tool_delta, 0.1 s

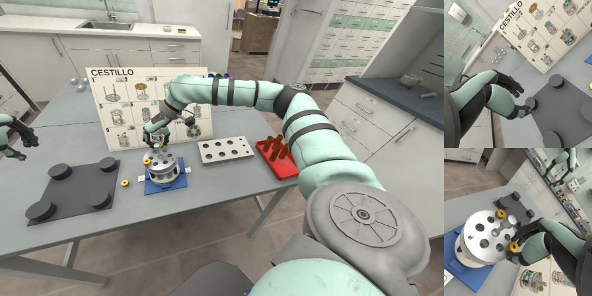R -173 380 371, 0 100 1, -95 0 -33, 21, tips 11 23 105, 20 56 106, 5 56 105. L -419 294 243, 0 100 0, 30 0 -95, 28, tips 13 -19 105, 20 -59 106, 5 -60 106. Base. Camera 495, 7 71 70, 100 -9 0

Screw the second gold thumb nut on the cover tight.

R500500501499501449499t501499500i500500500m500500500 L500500500t500500500i500500500m500500500 B500500500
